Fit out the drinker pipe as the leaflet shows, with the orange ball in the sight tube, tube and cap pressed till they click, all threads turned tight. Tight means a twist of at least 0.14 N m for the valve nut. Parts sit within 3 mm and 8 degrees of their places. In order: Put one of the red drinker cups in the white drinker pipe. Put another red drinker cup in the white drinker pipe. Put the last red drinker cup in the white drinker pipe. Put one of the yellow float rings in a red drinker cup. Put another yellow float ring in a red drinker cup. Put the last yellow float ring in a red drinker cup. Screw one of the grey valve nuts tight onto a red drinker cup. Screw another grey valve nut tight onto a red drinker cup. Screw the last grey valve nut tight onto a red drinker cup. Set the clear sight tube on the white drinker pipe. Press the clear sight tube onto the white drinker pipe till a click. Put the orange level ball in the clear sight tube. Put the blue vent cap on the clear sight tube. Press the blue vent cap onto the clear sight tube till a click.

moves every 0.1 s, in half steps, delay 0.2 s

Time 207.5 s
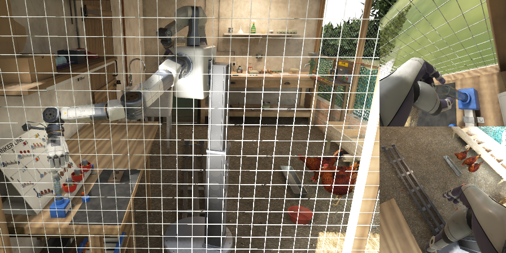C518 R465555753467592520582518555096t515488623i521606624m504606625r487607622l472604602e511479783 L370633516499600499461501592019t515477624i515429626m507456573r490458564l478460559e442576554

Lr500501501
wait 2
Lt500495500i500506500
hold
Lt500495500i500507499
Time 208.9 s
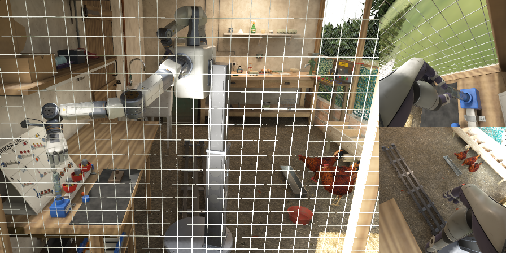C518 R465555753467592520582518555096t515488623i521606624m504606625r487607622l472604602e511479783 L370630516500600500462500592001t515466624i516445626m507456574r490460566l478461559e442574553

Lt500495500i500501500
L500504500t500495500
L500512500498500499500t500498500
L501518498t501491497i502510497m500500499r500500499
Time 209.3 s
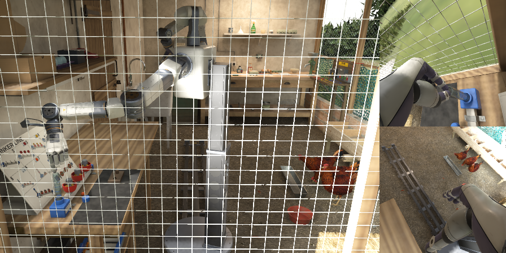C518 R465555753467592520582518555096t515488623i521606624m504606625r487607622l472604602e511479783 L370630516500600500462500592000t515462625i517448625m507456574r490460566l478461559e442574553

L500524500t500494498i501506498m500500497r500500497l501500497
L500530500t501492497i501509497
L501540498t501492497i501509497m500500497r500499498
L501548496t501491497m500500498r500499498
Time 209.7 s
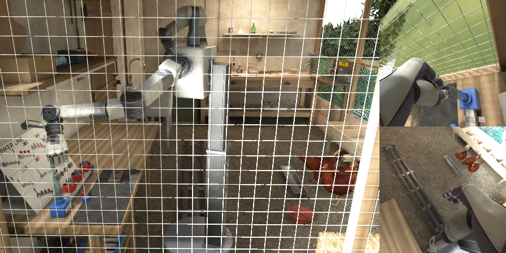C518 R466555753467592519582518555096t515488623i521606624m504606625r487607622l472604602e511479783 L370632516500600499461500592000t514459624i517449625m507456573r490460564l478461558e441575554

L501558496t501491496i502510496m500500498l500499499
L502562494t502490497
L502562494t502490496i502512495m500500498r500500499
Li503513494r500500499l500500499
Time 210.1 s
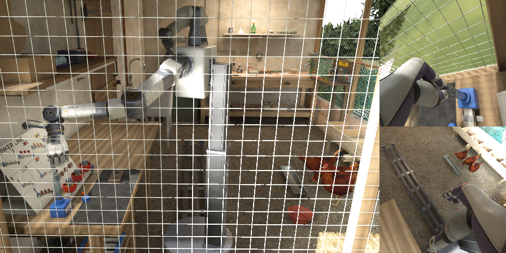C518 R467556755466592519582519555096t515488623i521606624m504606625r487607622l472604602e511479783 L369633517498600499461500592000t514458623i517449626m507456570r490459562l479460556e441576555

Lt502490496i503514494r500500499
Lt502489496i500516493m500500499r500500499l500500499
L498542486t499491497i498514494
L492514487t496501500i494503498m500500503r500500502l500500502
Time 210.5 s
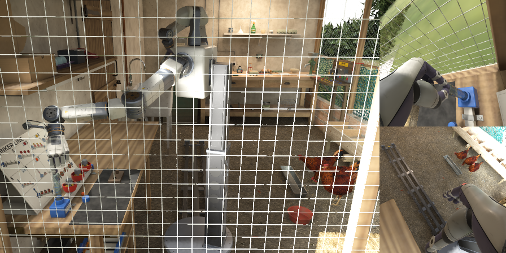C518 R467556755466592519582519555096t515488623i521606624m504606625r487607622l472604602e511479783 L370633517498600499461500592000t517457622i522449626m507456568r490459561l478460555e441577555

L489490487t494512502i491486501m499500506r500500504l500500502
L494474491t496516502i492479501
L502466497t500515502i496479502m500500504l500500502e503478490
L507476505t500507501r500500502
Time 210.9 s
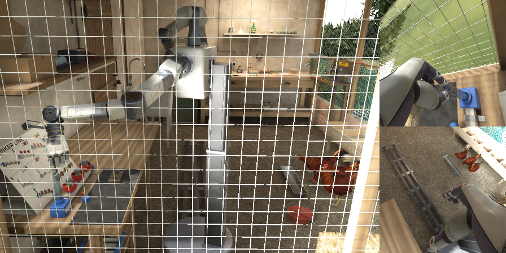C518 R465556753467592519582518555096t515488623i521606624m504606625r487607622l472604602e511479783 L369633516500600500461500592000t515462623i520450624m506456571r490459562l478460556e442576554

Li498497500
Lt500499500l500500501
Li499501500r500501501
Li500501500
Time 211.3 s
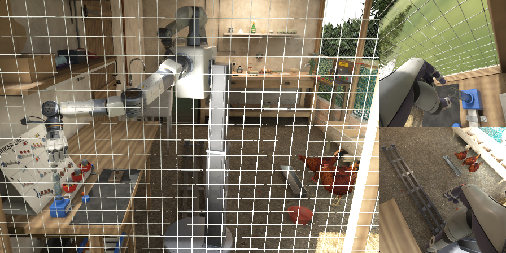C518 R466555754466592519582518555096t515488623i521606624m504606625r487607622l472604602e511479783 L370627516500600500461500592018t515476625i515430626m506456574r490459565l478460558e442573553

Ll501501501
L503500500
L501500498
hold
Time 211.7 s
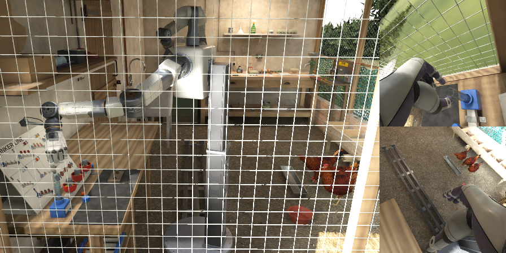C518 R465555753467592520582518555096t515488623i521606624m504606625r487607622l472604602e511479783 L369629515500600500462500592016t515475625i515431626m506456575r490460566l478460559e442573553

hold
hold
hold
Le501514506
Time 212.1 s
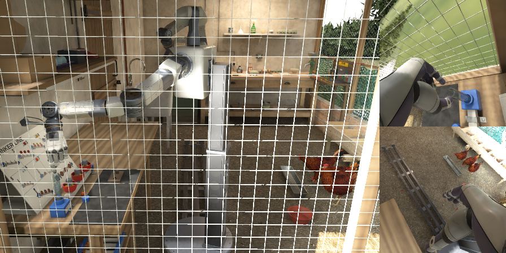C518 R465555753467592519582518555096t515488623i521606624m504606625r487607622l472604602e511479783 L369628515500600500462500592016t515475625i515431626m506456575r490460566l479461559e442573553

Le501530513
Le500536517
Le498536520
Le495536524
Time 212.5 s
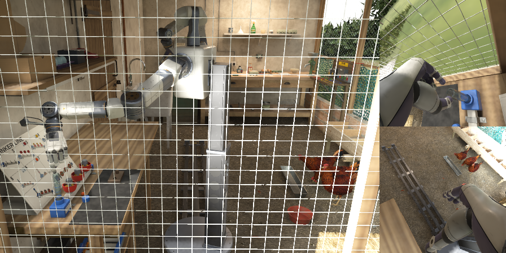C518 R466555753467592520582518555096t515488623i521606624m504606625r487607622l472604602e511479783 L370628515500600500462500592016t515475625i515431626m506456575r490460566l479461559e442576554

Le494536525
Le495528521
hold
hold
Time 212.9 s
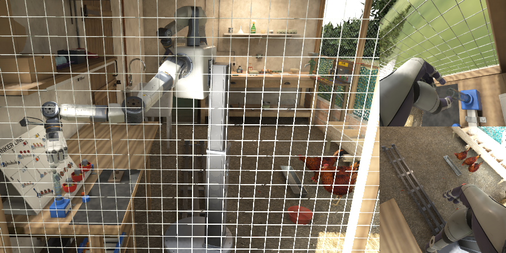C518 R465555753467592520582518555096t515488623i521606624m504606625r487607622l472604602e511479783 L369629515500600500462500592016t515475625i515431626m506456575r490460566l479461559e441584559

hold
L514504518498498506500t500496500i500505500
L531512539495496514500t501492498i501508498m500500499r500500499
L543530560490494520500t500497500i500503500m499500500r499500500
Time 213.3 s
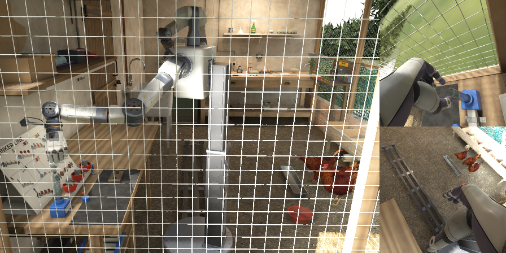C518 R465555753467592519582518555096t515488623i521606624m504606625r487607622l472604602e511479783 L369629515500600500462500592016t515475625i515431626m506456575r490460566l479461559e440585560

L545546574487490528500t500492498i501509498m500500499r500500499l500500499
L544560580485488531500t500503501i500498501m500500501r500499500l500500501
L539566579485490531500t500502501
L535568579485490531500i499496501r500500501l500500501
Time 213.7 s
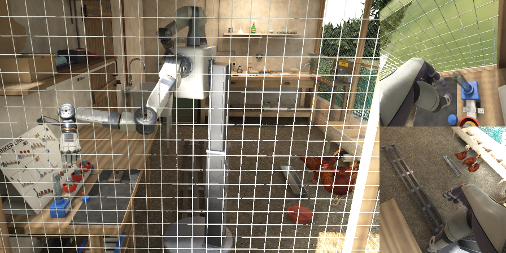C518 R465555753467592520582518555096t515488623i521606624m504606625r487607622l472604602e511479783 L377634527485599493457500590006t515468624i515438625m506456574r490460566l479461559e455596560

L533570578482490532500
L531574576481490530500m500500499e556548549
L531576571482490529500e548540549
L524574559483490527500e536536550
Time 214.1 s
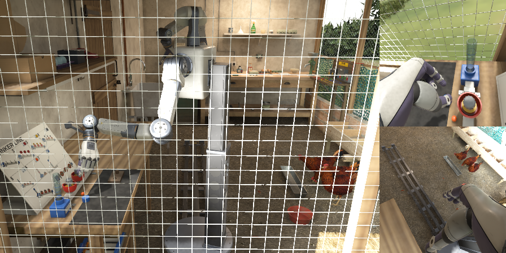C518 R465555753467592520582518555096t515488623i521606624m504606625r487607622l472604602e511479783 L384649544464591479450500587009t515471625i515436626m506456575r490460566l478461560e471610569

L519568546485492524500e527536556
L509542526492494514500e517524542
L501514508
hold
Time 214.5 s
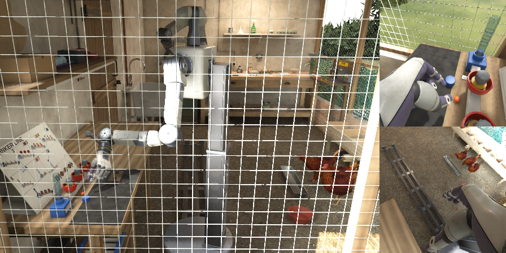C518 R465555753467592520582518555096t515488623i521606624m504606625r487607622l472604602e511479783 L389664556448578464444501583009t515471625i515436626m506456574r490460567l478461560e480619580

L501500498500500500500
hold
L498504499
L483522490
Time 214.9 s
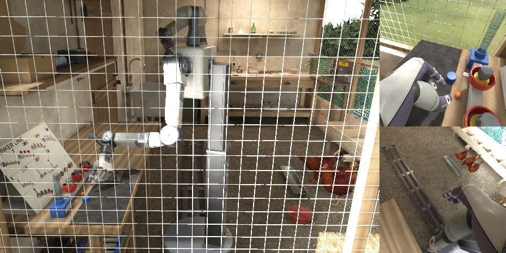C518 R465555753467592520582518555096t515488623i521606624m504606625r487607622l472604602e511479783 L389665557447576463443500582009t515471625i515436626m506456574r490460567l478461560e480620583

L470540481500502500500
L466546478
L471542479
L479530485
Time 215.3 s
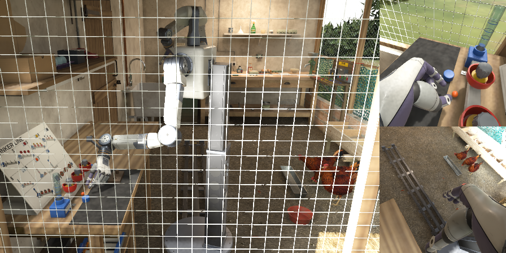C518 R466555753467592519582518555096t515488623i521606624m504606625r487607622l472604602e511479783 L387669556447576463443500582009t515471625i515436626m506456574r490460567l478461560e477620584

L487518491
L495508497
L498502499
hold
